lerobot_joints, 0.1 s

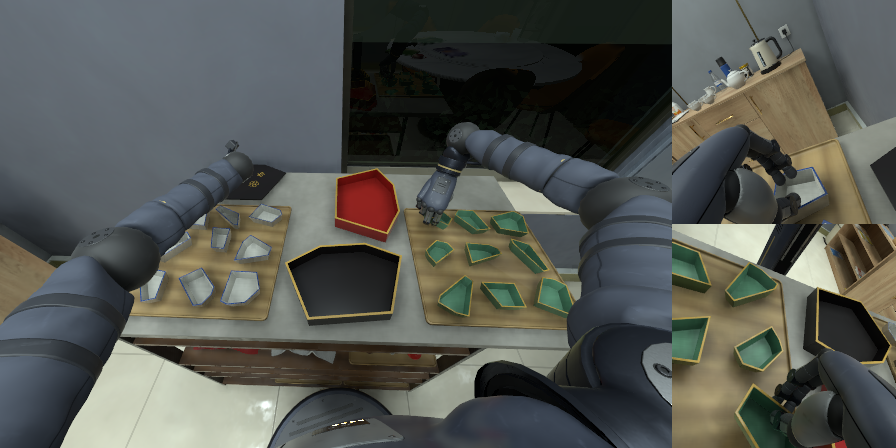R joints 75 59 -83 70 110 -96 -120, 496 -409 862, 9 -10 -99, -65 75 -14, 0, tips 15 40 124, 23 54 125, 5 53 125, -9 41 57, -21 40 52. L joints 75 4 -84 36 25 -99 121, 720 227 872, 22 27 -94, -7 -95 -29, 14, tips 15 -32 124, 24 -61 125, 6 -62 125, -10 -40 66, -21 -39 60. Torso joints 662. Base. Head -16 49. Camera 125 -21 1371, 63 -18 -75, -27 -96 0
{"right_j1.pos": 75.1, "right_j2.pos": 58.8, "right_j3.pos": -83.2, "right_j4.pos": 70.2, "right_j5.pos": 109.9, "right_j6.pos": -96.2, "right_j7.pos": -120.0, "right_grip.pos": 0, "right_thumb_x.pos": 15.0, "right_thumb_y.pos": 39.8, "right_thumb_z.pos": 124.1, "right_index_x.pos": 23.1, "right_index_y.pos": 53.7, "right_index_z.pos": 125.2, "right_middle_x.pos": 5.4, "right_middle_y.pos": 52.5, "right_middle_z.pos": 125.4, "right_ring_x.pos": -9.5, "right_ring_y.pos": 40.6, "right_ring_z.pos": 57.5, "right_little_x.pos": -21.5, "right_little_y.pos": 40.4, "right_little_z.pos": 52.2, "left_j1.pos": 74.6, "left_j2.pos": 3.7, "left_j3.pos": -83.8, "left_j4.pos": 36.4, "left_j5.pos": 24.5, "left_j6.pos": -98.7, "left_j7.pos": 121.3, "left_grip.pos": 15, "left_thumb_x.pos": 15.2, "left_thumb_y.pos": -32.1, "left_thumb_z.pos": 124.0, "left_index_x.pos": 23.7, "left_index_y.pos": -60.8, "left_index_z.pos": 125.0, "left_middle_x.pos": 6.1, "left_middle_y.pos": -61.7, "left_middle_z.pos": 125.4, "left_ring_x.pos": -9.7, "left_ring_y.pos": -40.0, "left_ring_z.pos": 66.2, "left_little_x.pos": -21.2, "left_little_y.pos": -39.2, "left_little_z.pos": 59.8, "t1.pos": 662.0, "forward.pos": 0.0, "left.pos": 0.0, "turn_left.pos": 0.0, "pan.pos": -15.5, "tilt.pos": 48.9}

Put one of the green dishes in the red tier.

{"right_j1.pos": 76.3, "right_j2.pos": 58.9, "right_j3.pos": -82.0, "right_j4.pos": 70.6, "right_j5.pos": 111.0, "right_j6.pos": -96.5, "right_j7.pos": -114.7, "right_grip.pos": 0, "right_thumb_x.pos": 16.2, "right_thumb_y.pos": 53.2, "right_thumb_z.pos": 119.2, "right_index_x.pos": 21.6, "right_index_y.pos": 46.9, "right_index_z.pos": 122.2, "right_middle_x.pos": 5.2, "right_middle_y.pos": 46.0, "right_middle_z.pos": 122.3, "right_ring_x.pos": -10.4, "right_ring_y.pos": 41.5, "right_ring_z.pos": 56.6, "right_little_x.pos": -21.1, "right_little_y.pos": 40.4, "right_little_z.pos": 52.1, "left_j1.pos": 74.3, "left_j2.pos": 2.7, "left_j3.pos": -83.7, "left_j4.pos": 35.1, "left_j5.pos": 24.3, "left_j6.pos": -98.6, "left_j7.pos": 121.7, "left_grip.pos": 15, "left_thumb_x.pos": 15.3, "left_thumb_y.pos": -31.9, "left_thumb_z.pos": 124.0, "left_index_x.pos": 23.7, "left_index_y.pos": -61.0, "left_index_z.pos": 125.1, "left_middle_x.pos": 6.8, "left_middle_y.pos": -61.7, "left_middle_z.pos": 125.1, "left_ring_x.pos": -9.7, "left_ring_y.pos": -40.0, "left_ring_z.pos": 66.2, "left_little_x.pos": -20.9, "left_little_y.pos": -39.2, "left_little_z.pos": 60.0, "t1.pos": 661.9, "forward.pos": 0.0, "left.pos": 0.0, "turn_left.pos": 0.0, "pan.pos": -15.5, "tilt.pos": 48.9}
